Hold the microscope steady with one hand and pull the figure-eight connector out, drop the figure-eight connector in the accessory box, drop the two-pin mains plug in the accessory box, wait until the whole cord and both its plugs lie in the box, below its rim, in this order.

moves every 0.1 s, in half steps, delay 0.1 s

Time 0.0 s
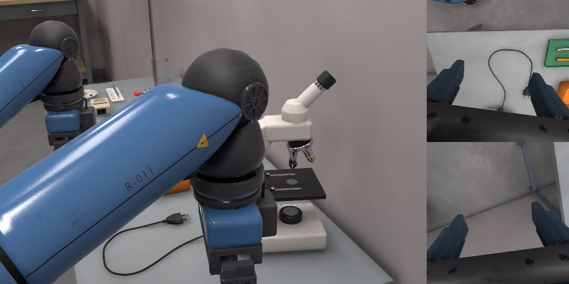C524 R501594351500600500486500599094e443550299 L436602439500600500486500599094e392568377

hold
B500501500
B500505500
B500511499
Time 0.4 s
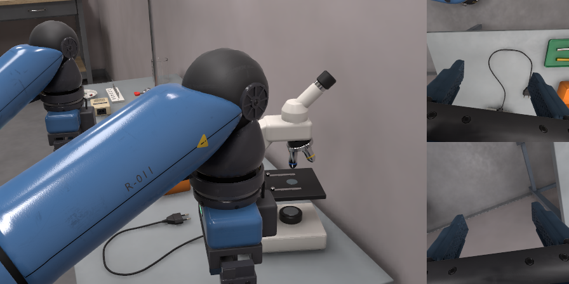C524 R501594351500600500486500599094e443550300 L436602440500600500486500599094e392568378

B500517499
B500522499
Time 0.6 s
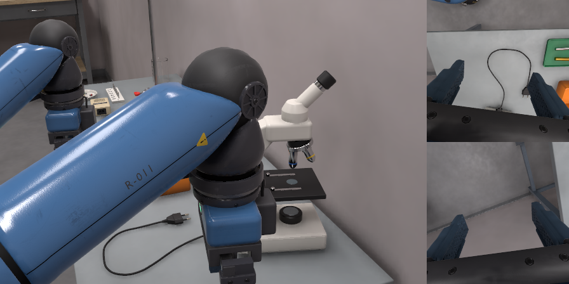C524 R501594353500600500486500599094e442550301 L436602441500600500486500599094e392568379

B500527499
R499500504 B501532498
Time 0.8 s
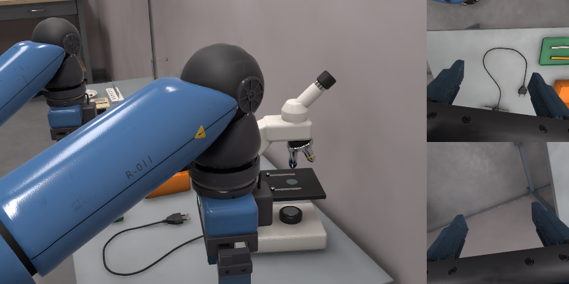C524 R501594357500600500487500599094e442550305 L436602446500600500486500599094e392568384

B501536498
B500539498
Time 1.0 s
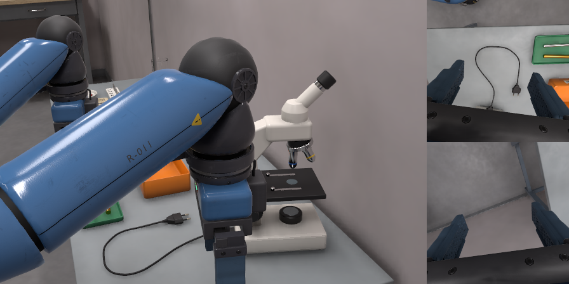C524 R500594366500600500487500599094e440550316 L435602455500600500487500599094e391568395

B500543498
B501547498
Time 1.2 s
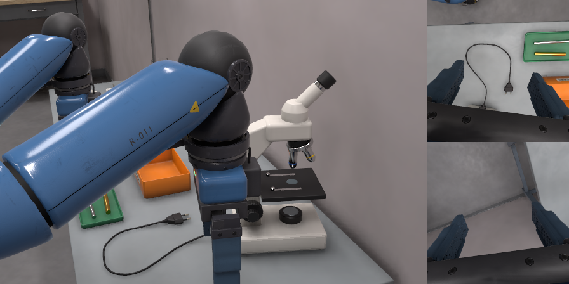C524 R499594375500600500487500599094e439550325 L434603463500600500487500599094e390568404

B501550498
B500552497
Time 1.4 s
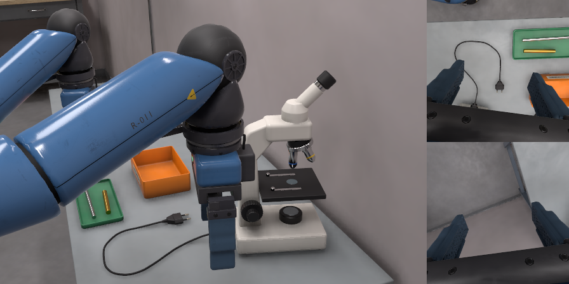C524 R498594382500600500487500599094e439550331 L434602471500600500487500599094e389568410

B500554497
B501555497
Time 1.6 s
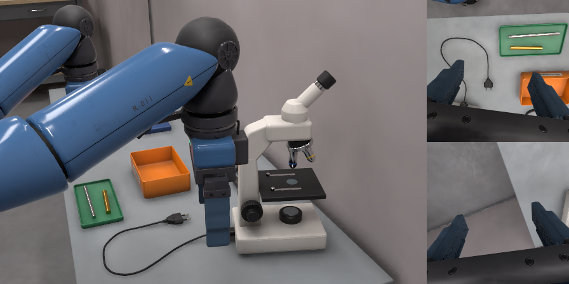C524 R496594396500600500488500599094e436550348 L433603485500600500488500599094e388568427

B501555498
B500555498
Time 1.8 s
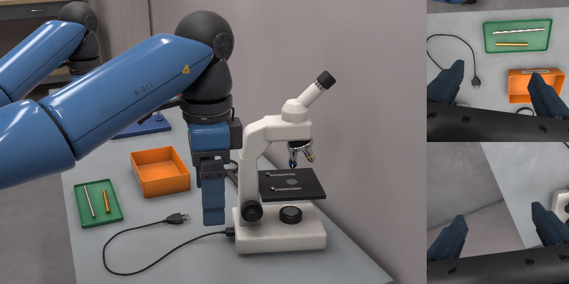C524 R495594408500600500488500599094e435550360 L432603497500600500488500599094e387568439

B500556497
B501555497
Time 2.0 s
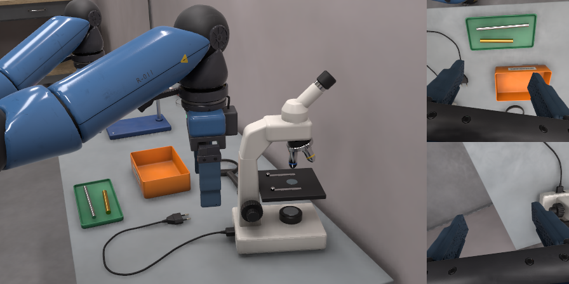C524 R494594417500600500489500599094e434550365 L431603506500600500489500599094e386568445

B501553497
B501551498
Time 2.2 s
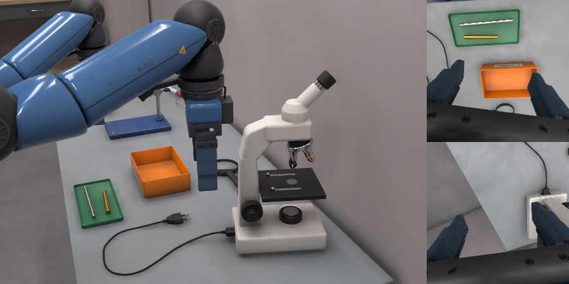C524 R493594428500600500489500599094e433550377 L430603518500600500489500599094e385568457

B500549498
B500546498
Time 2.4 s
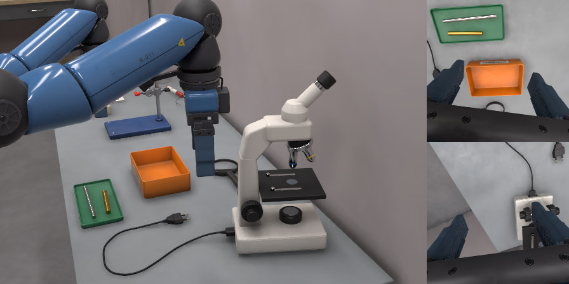C524 R492594442500600500489500599094e431550394 L430603532500600500489500599094e384568474

B501543497
B501539498
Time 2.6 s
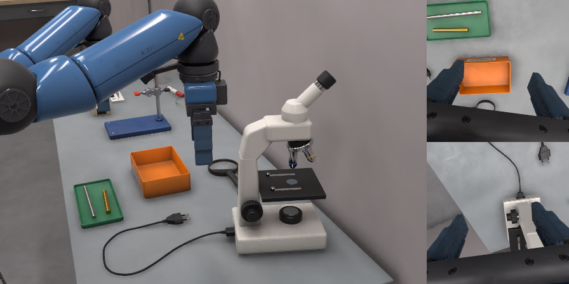C524 R491594449500600500490500599094e431550399 L429603540500600500490500599094e383568479

B500535498
B500530499
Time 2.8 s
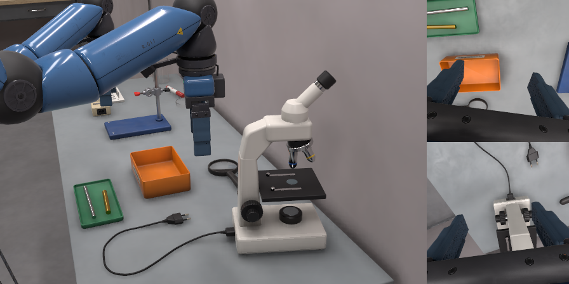C524 R491594458500600500490500600094e430550407 L429603548500600500490500600094e383568487

B500525499
B500520499
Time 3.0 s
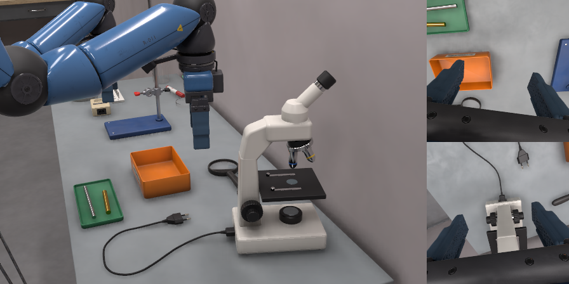C524 R490594464500600500490500600094e429550414 L428603555500600500490500600094e382568494

B500516499
B500510499
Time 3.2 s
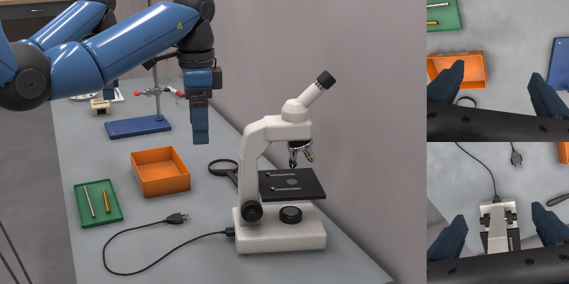C524 R490594469500600500491500600094e429550418 L428603560500600500490500600094e382568499

hold
hold
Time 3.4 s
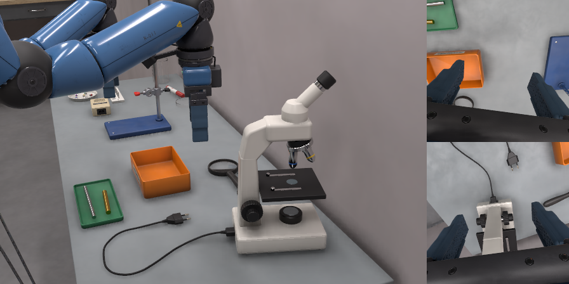C524 R489594471500600500491500600094e429550421 L428603562500600500491500600094e382568501

hold
hold
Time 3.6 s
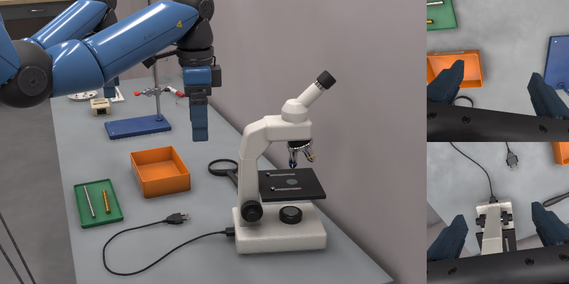C524 R489594471500600500491500600094e429550421 L428603562500600500491500600094e382568501

hold
hold
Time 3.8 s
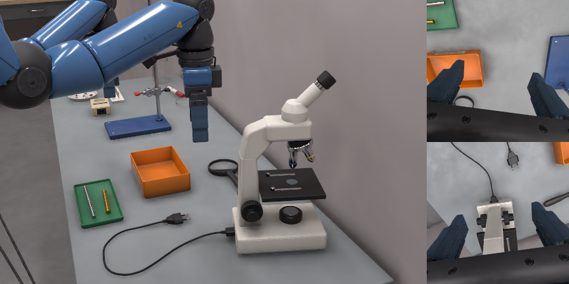C524 R490594470500600500491500600094e429550421 L428602561500600500491500600094e382568501

hold
R500504500 L500506500
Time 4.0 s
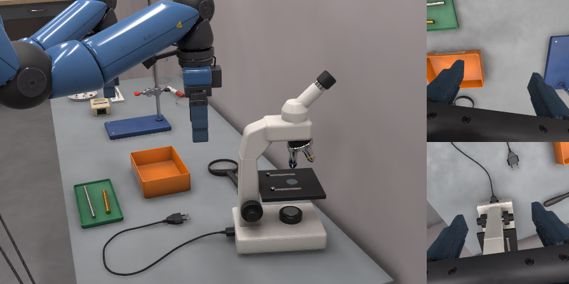C524 R489594471500600500491500600094e429550421 L428603561500600500491500600094e382568501

R500512497e500514500 L500512497e500514500
R500516497e500518500 L500514497e502520501
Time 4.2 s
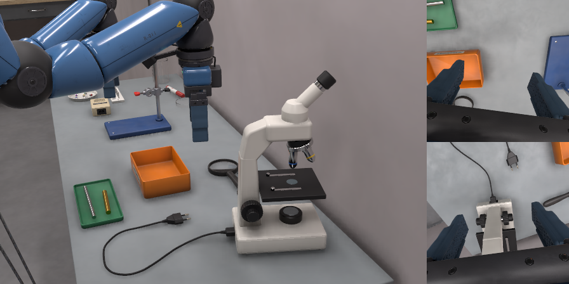C524 R489595471500600500491500600094e428551421 L428604562500600500491500600094e382569501

hold
hold
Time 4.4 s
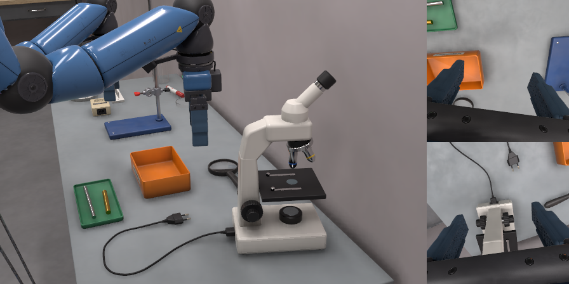C524 R489597470500600500491500600094e428552421 L428605561500600500491500600094e382571501

hold
hold
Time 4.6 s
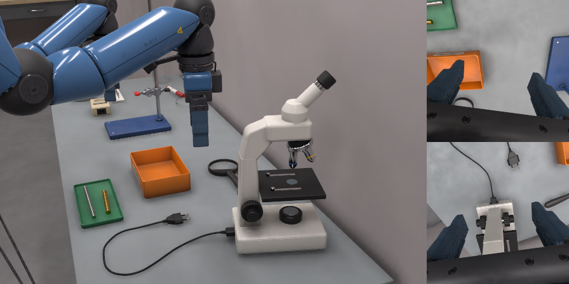C524 R490597470500600500491500600094e429552421 L428605561500600500491500600094e382571501

hold
R504498498 L481520485506502502460
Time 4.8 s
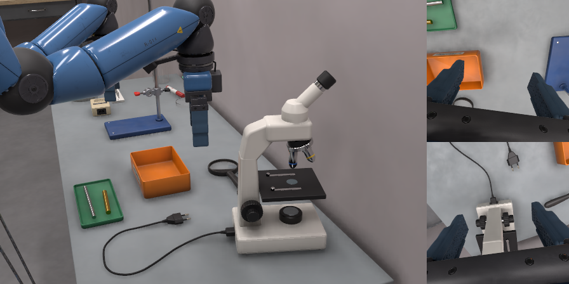C524 R489597471500600500491500600094e429552421 L428605561500600500491500600094e382571501

R510496498501500498500 L465538470511506506460
R511494499500500497500 L469542459514514509460
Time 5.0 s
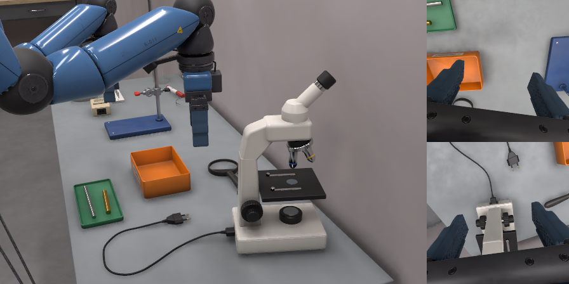C524 R490597471500600500491500600094e429552421 L427607560499600501491498600094e380571499

R510494498 L484538453515524507460
R510496498501500498500 L502528456512532504466
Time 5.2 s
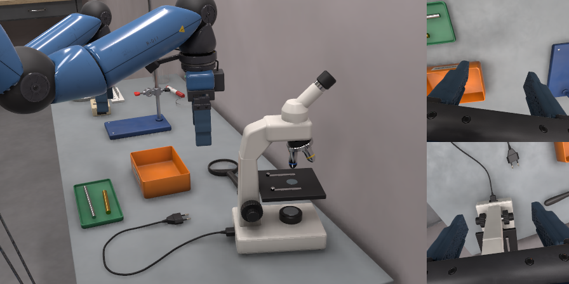C524 R491596470501600500491500600094e430552421 L423613555496600508499492600066e373571490

R511496499 L520516462509536505500
R513496500500500497500 L528510466507536503500
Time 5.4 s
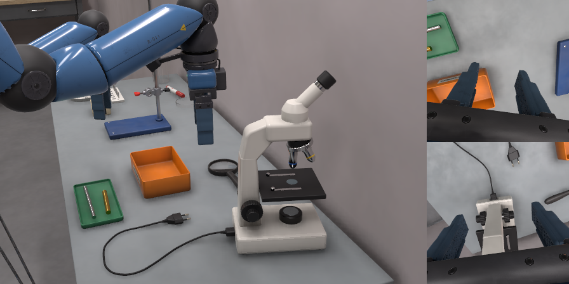C524 R492596470501600500491500600094e430551421 L423615551495599512508488599053e371571488

R513494500 L528510466507536503500
R513494497500500497500 L528510466507536503500
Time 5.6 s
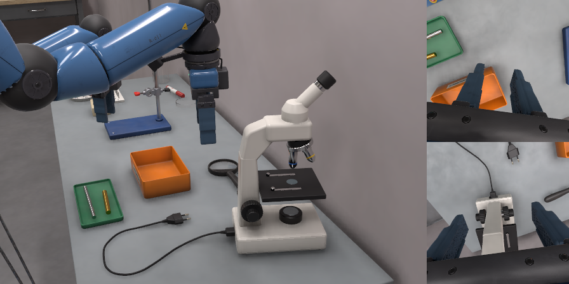C524 R494595470502600500491500600094e431551421 L427616546496599517526485596040e367571487

R513494497 L529510464509536502500
R514494499500502497500 L527510463507536501500
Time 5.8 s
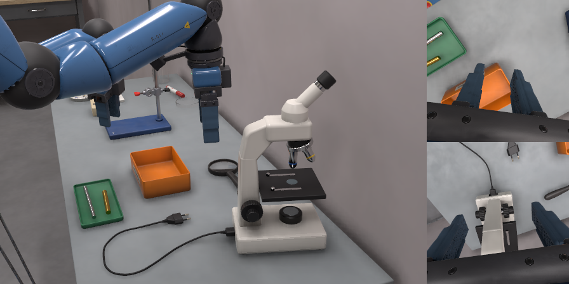C524 R495595470503600500491500600094e431551421 L429617543496598519536483592040e366571487

R517492498 L527508463506536502500
R517492498500500497500 L529510464507536503500
